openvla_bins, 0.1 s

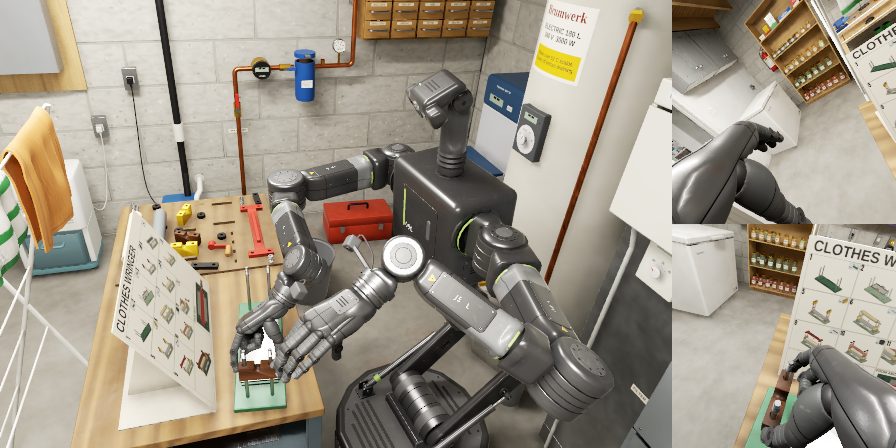R -160 286 985, 3 99 11, -99 4 -12, 48, tips 15 4 125, 15 90 126, 7 45 63, -10 43 56, -22 42 51. L -44 220 787, -32 89 34, 77 3 64, 96, tips 15 12 123, 21 -106 124, 4 -106 125, -13 -107 122, -28 -104 102. Base. Camera 881, 3 -84 -54

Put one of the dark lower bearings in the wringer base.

128 138 134 128 128 128 88 128 128 128 128 128 128 128 128 128 128 128 128 128 128 128 128 128 128 128 128 128 255 128 128 128 128 128 128 128 128 128 128 128 128 128 128 128 128 128 128
